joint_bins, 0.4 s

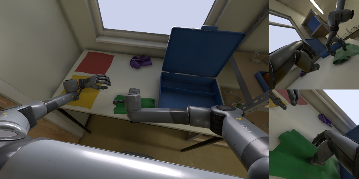R joints 48 21 -91 94 8 -75 99, 473 89 820, 3 1 -100, 100 6 3, 52, tips 16 10 124, 26 78 125, 6 79 125, -15 76 121. L joints 20 51 -54 52 -2 77 45, 521 265 871, 27 -76 -59, -21 55 -81, 27, tips 17 -25 123, 25 -69 125, 6 -68 125, -14 -68 121. Torso joints 733. Base. Head 10 56. Camera 120 12 1476, 55 10 -83, 17 -99 0

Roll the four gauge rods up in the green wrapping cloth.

128 129 129 130 130 127 127 98 129 130 128 128 127 128 128 128 128 128 128 128 128 128 128 128 128 128 128 71 128 128 128 128 128 128 128 128 128 128 128 128 128 128 128 128 128 128
